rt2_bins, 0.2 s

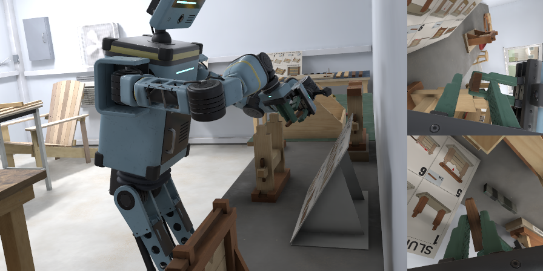R 497 -47 257, 42 22 -88, -75 63 -20, 16. L 515 -9 267, -5 -96 -27, -42 -22 88, 36. Base. Camera 739 -1561 561, -33 92 -22, 94 32 -9

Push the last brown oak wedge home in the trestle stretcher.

0 128 128 128 128 128 128 228 128 127 128 128 128 128 255 128 128 128
